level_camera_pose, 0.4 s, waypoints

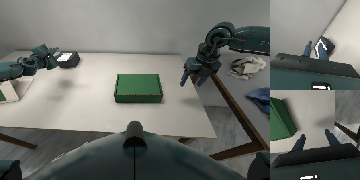R 256 332 331, 0 100 1, 100 0 0, 68. L -448 301 559, 2 21 98, 29 94 -20, 23. Base. Head 0 49. Camera 470, 0 75 66, 100 0 0
R564583333500600501600500500068 L388575390502521598529594480023 B500500500 E500500

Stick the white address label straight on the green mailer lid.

L374583387497525597501597475023
